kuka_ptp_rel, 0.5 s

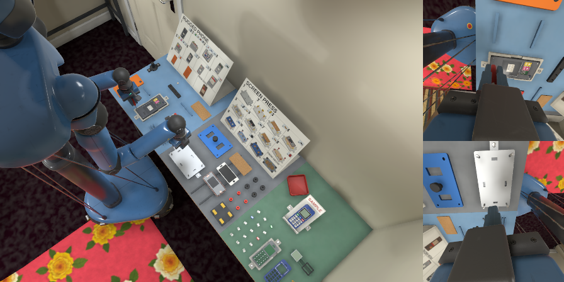R joints 12 -12 126 0 -112 70, 367 -270 137, 0 0 -100, -99 -15 1, 0. L joints -27 -18 123 -1 -103 114, 320 107 95, 0 0 -100, 100 -5 0, 13. Torso joints 792. Base. Camera 151 -775 1407, 25 31 -92, 79 -62 0

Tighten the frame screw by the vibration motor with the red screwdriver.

R: GRIP(0.4)
L: PTP_REL {A1 0.07, A2 0.14, A3 -0.11, A4 0.02, A5 -0.04, A6 -45.23}
L: GRIP(0.5)
